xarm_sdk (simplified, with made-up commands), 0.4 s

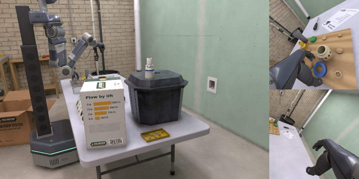R 420 -140 935, 30 29 -91, 66 63 42, 67, tips 15 6 125, 24 88 125, 7 87 125, -10 40 66, -21 39 59. L 301 601 571, 0 0 -100, -77 -64 0, 74, tips 15 -2 125, 23 -91 126, 7 -91 125, -10 -41 66, -21 -40 59. Base. Camera -74 -1831 1107, 42 87 -28, 90 -44 -4
right.set_servo_cartesian([419.7, -140.2, 935.1, 155.1, -0.1, 133.7])
right.set_gripper_position(591)
right.move_thumb(15.0, 5.7, 124.6)
right.move_index(23.9, 87.7, 125.5)
right.move_middle(6.6, 87.3, 124.7)
right.move_ring(-9.9, 40.0, 66.4)
right.move_little(-21.0, 38.5, 59.2)
left.set_servo_cartesian([301.3, 601.2, 571.0, 179.9, -0.1, -50.2])
left.set_gripper_position(653)
left.move_thumb(15.0, -2.4, 124.7)
left.move_index(23.5, -91.4, 125.7)
left.move_middle(6.7, -90.9, 125.4)
left.move_ring(-9.8, -40.5, 66.3)
left.move_little(-21.0, -39.5, 59.3)
base.move(0.0, 0.0, 0.0)

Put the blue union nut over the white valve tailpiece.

right.set_gripper_position(593)
right.move_thumb(15.9, 4.9, 123.8)
right.move_index(23.9, 87.4, 126.0)
right.move_middle(6.1, 87.2, 124.4)
right.move_ring(-10.0, 40.0, 66.2)
right.move_little(-20.7, 38.6, 59.2)
left.set_servo_cartesian([301.3, 599.8, 539.4, 179.9, -0.2, -50.2])
left.set_gripper_position(615)
left.move_thumb(15.0, -5.4, 124.7)
left.move_index(23.5, -88.4, 125.7)
left.move_middle(6.7, -86.9, 125.4)
left.move_little(-20.8, -39.6, 59.4)
base.move(0.0, -0.2, 0.0)
